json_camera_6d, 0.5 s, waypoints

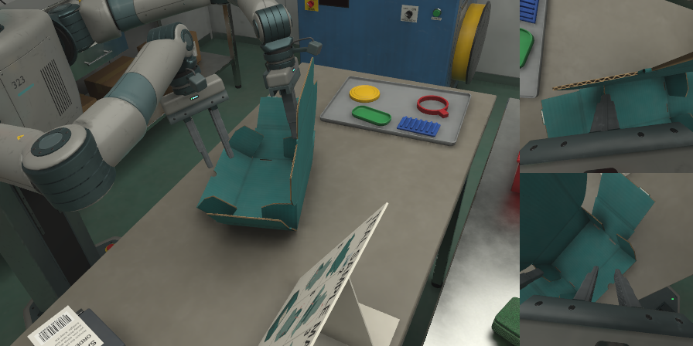R -90 -36 1012, 31 81 50, -89 43 -14, 38. L 89 -97 1113, 24 87 44, -24 49 -84, 0. Base. Camera 1580, -10 -77 -64
{"right": {"position": [-0.090, -0.036, 1.012], "rotation": [0.325, 0.403, -0.856, -0.894, 0.427, -0.138], "gripper": 0.038}, "left": {"position": [0.089, -0.097, 1.113], "rotation": [0.940, -0.094, -0.329, -0.245, 0.488, -0.838], "gripper": 0.000}, "base": [0.000, 0.000, 0.000]}

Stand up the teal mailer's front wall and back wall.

{"right": {"position": [-0.087, 0.028, 0.950], "rotation": [-0.225, 0.636, -0.738, -0.969, -0.069, 0.236], "gripper": 0.038}, "left": {"position": [0.089, -0.092, 1.117], "rotation": [0.941, -0.092, -0.327, -0.243, 0.492, -0.836], "gripper": 0.000}, "base": [0.000, 0.000, 0.000]}
